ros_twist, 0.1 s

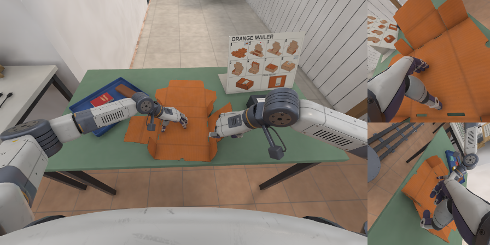R 390 -150 936, 26 -14 -96, 4 99 -13, 21, tips 17 22 106, 17 72 107, 6 44 74, -10 40 66, -21 39 60. L 520 50 795, 2 -2 -100, -22 97 -3, 95, tips 15 8 124, 21 -102 125, 4 -101 125, -12 -102 121, -28 -101 104. Base. Head 0 55. Camera 118 0 1404, 58 0 -81, 0 -100 0

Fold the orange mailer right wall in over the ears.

right_twist: {linear: {x: -0.047, y: 0.061, z: -0.191}, angular: {x: -0.06, y: -0.28, z: 0.07}}
right_gripper: {position: 0.021}
right_thumb: {thumb_x: 0.000, thumb_y: 0.000, thumb_z: 0.000}
right_index: {index_x: 0.000, index_y: 0.000, index_z: 0.000}
right_middle: {middle_x: 0.000, middle_y: 0.000, middle_z: 0.000}
right_ring: {ring_x: 0.000, ring_y: 0.000, ring_z: 0.000}
right_little: {little_x: 0.000, little_y: 0.000, little_z: 0.000}
left_twist: {linear: {x: 0.000, y: 0.000, z: 0.000}, angular: {x: 0.00, y: 0.00, z: 0.00}}
left_gripper: {position: 0.080}
left_thumb: {thumb_x: 0.000, thumb_y: 0.000, thumb_z: 0.000}
left_index: {index_x: 0.000, index_y: 0.000, index_z: 0.000}
left_middle: {middle_x: 0.000, middle_y: 0.000, middle_z: 0.000}
left_ring: {ring_x: 0.000, ring_y: 0.000, ring_z: 0.000}
left_little: {little_x: 0.000, little_y: 0.000, little_z: 0.000}
cmd_vel: {linear: {x: 0.000, y: 0.000}, angular: {z: 0.00}}
head: {pan: 0.00, tilt: 0.00}
